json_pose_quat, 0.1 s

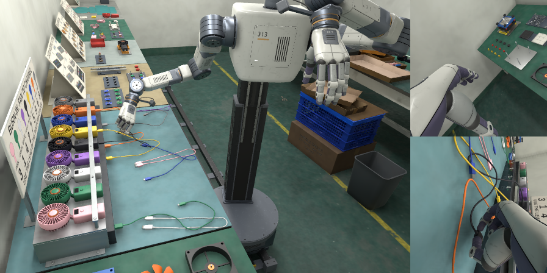R 65 -621 20, 16 -55 -82, 96 29 -1, 4, tips 19 33 106, 19 60 108, 6 45 63, -10 43 55, -22 42 50. L 607 -16 498, 0 0 -100, -100 0 0, 96, tips 15 12 123, 21 -106 124, 4 -106 125, -13 -107 122, -28 -104 102. Base. Camera 1285 -321 791, -84 6 -54, 4 100 5
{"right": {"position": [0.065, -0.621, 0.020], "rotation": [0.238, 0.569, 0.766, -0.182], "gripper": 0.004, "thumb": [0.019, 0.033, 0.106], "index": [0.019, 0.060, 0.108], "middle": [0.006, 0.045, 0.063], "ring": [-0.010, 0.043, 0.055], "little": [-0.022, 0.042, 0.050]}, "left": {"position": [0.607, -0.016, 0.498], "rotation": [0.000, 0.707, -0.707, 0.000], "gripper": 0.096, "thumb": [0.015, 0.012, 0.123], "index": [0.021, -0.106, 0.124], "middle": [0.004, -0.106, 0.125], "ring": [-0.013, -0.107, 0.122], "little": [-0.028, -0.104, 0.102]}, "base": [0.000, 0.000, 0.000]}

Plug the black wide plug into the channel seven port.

{"right": {"position": [0.070, -0.639, 0.019], "rotation": [0.238, 0.566, 0.768, -0.182], "gripper": 0.000, "thumb": [0.019, 0.039, 0.103], "index": [0.019, 0.054, 0.104], "middle": [0.006, 0.044, 0.063], "ring": [-0.010, 0.043, 0.056], "little": [-0.021, 0.041, 0.051]}, "left": {"position": [0.607, -0.015, 0.497]}}
